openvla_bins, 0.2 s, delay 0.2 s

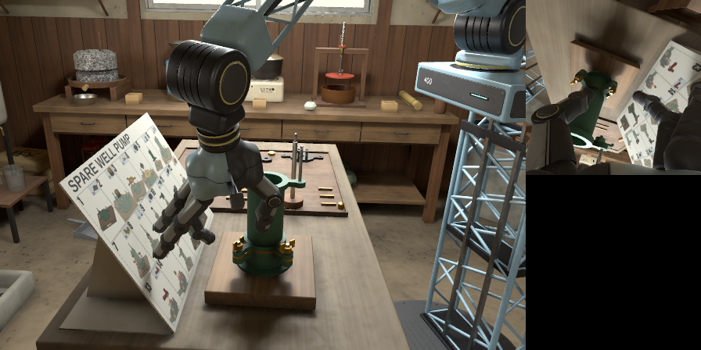R -48 89 731, 8 78 62, -97 20 -12, 68, tips 0 -46 176, 30 124 157, 0 45 178, -30 123 159. Base. Camera 1392, 2 -93 -37

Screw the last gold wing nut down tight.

129 130 123 128 95 104 174 128 123 128 128 128 128 128 134 128 128 128 128 128 128 128
